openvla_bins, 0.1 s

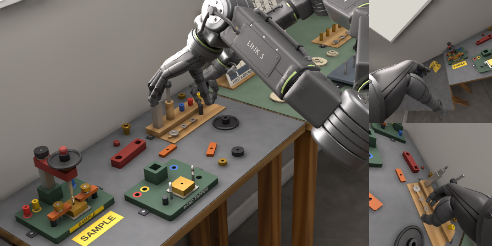R 66 -71 1919, 6 86 50, -99 -2 15, 28, tips 12 19 104, 20 60 105, 5 60 105, -8 34 56, -18 32 50. L -5 -45 1156, 7 86 50, 96 7 -26, 81, tips 13 10 103, 18 -89 104, 3 -90 105, -11 -90 102, -24 -88 86. Base. Camera 1010, -7 -86 -50

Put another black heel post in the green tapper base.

125 122 144 128 129 127 89 128 128 128 128 128 128 128 128 128 128 128 128 128 128 128 128 128 128 128 128 128 255 128 128 128 128 128 128 128 128 128 128 128 128 128 128 128 128 128 128
